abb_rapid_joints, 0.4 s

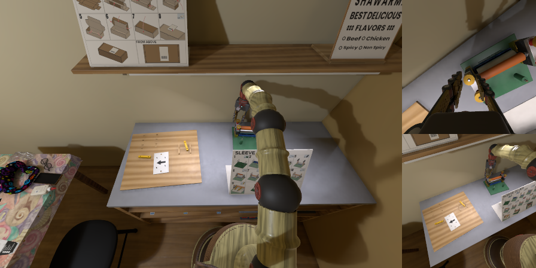R joints -7 59 11 43 0 67 27, 845 110 133, 0 1 -100, -33 -94 -1, 37. Torso joints 268. Base. Camera 56 210 932, 60 14 -79, 22 -98 0
MoveAbsJ [-7.5,58.5,10.9,42.9,0.5,67.2,26.5], vmax, fine, tool0;
g_MoveTo 36.7;
Set_torso [267.7];
Set_base [0.0,0.0,0.0];

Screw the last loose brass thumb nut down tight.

MoveAbsJ [-7.6,58.3,11.0,43.1,0.1,66.9,-23.4], vmax, fine, tool0;
Set_base [0.2,0.1,0.0];
